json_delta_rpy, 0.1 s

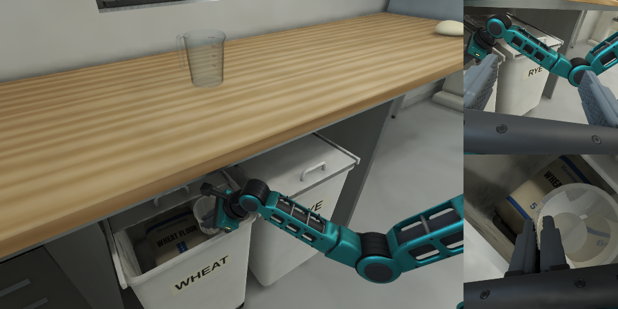R 648 -270 673, 64 -11 -76, 14 -96 26, 8. L 412 62 885, -5 -100 -7, -100 5 2, 94. Camera 457 176 1274, 20 -77 -61, -97 -23 -2

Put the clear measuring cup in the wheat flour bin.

{"right": {"position": {"x": 9.8, "y": -3.0, "z": -10.0}, "rotation": {"roll": 2.9, "pitch": 1.0, "yaw": 0.0}, "grip": 0.00}}
